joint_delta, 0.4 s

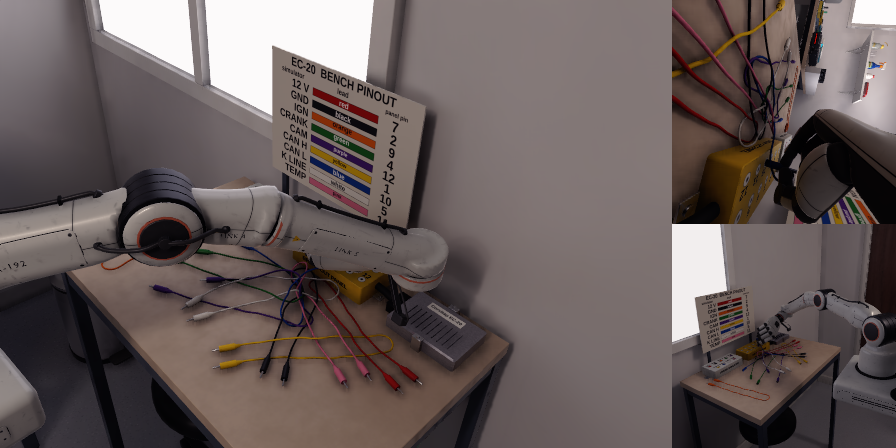R joints 30 75 41 -81 -116 28, 785 -135 76, 68 52 -52, -60 80 0, 0, tips 21 56 154, 26 77 157, 9 64 88, -15 61 79, -31 60 72. Torso joints 581. Base. Camera 54 -709 778, 64 52 -57, 66 -75 6

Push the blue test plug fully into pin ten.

R501494504505492502500t503504498i500497496m500497510r500499506l502497508 B500500500
